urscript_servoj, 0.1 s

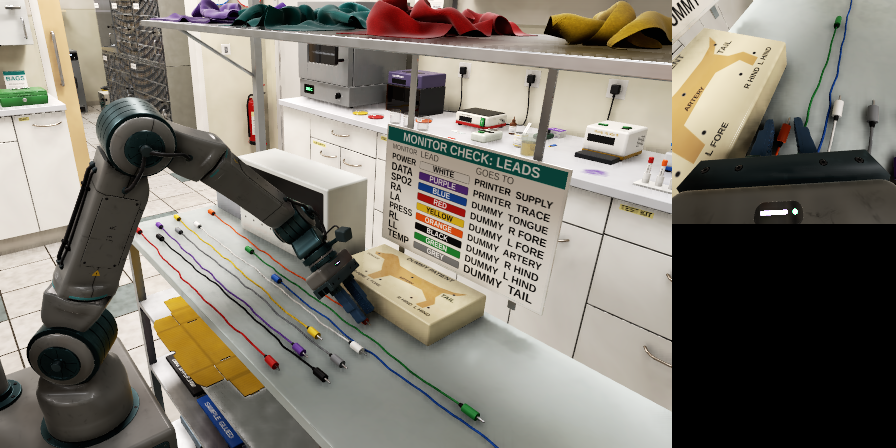R joints 35 18 31 118 -76 49 115, 537 -205 885, 29 -65 -70, -92 -40 0, 28. Torso joints 355. Base. Camera -20 -827 1437, 56 72 -40, 79 -61 1
servoj([0.6046, 0.3178, 0.5378, 2.0670, -1.3225, 0.8508, 2.0063])
rq_move(190)
set_torso([0.355])
set_base([0.000, 0.000, 0.0000])

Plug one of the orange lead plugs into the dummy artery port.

servoj([0.5988, 0.3282, 0.5322, 2.0733, -1.3397, 0.8483, 2.0280])
set_base([0.000, 0.000, -0.0002])
